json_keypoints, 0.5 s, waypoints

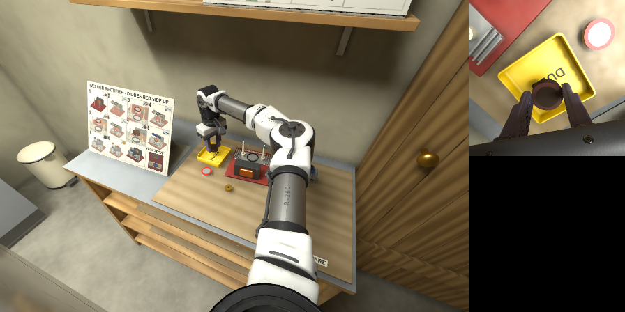R 786 349 906, 0 0 -100, -91 41 0, 40. Base. Head 23 44. Camera 246 32 1454, 66 27 -70, 38 -92 0
{"arm": {"points": [785.8, 348.8, 1025.7, 813.1, 336.8, 905.7, 758.5, 361.0, 905.7]}, "base": [0.0, 0.0, 0.000], "head": [0.394, 0.773]}

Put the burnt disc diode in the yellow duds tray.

{"arm": {"points": [785.0, 345.2, 990.1, 794.4, 341.1, 870.1, 775.6, 349.4, 870.1]}, "base": [-0.2, -0.1, 0.000], "head": [0.395, 0.772]}
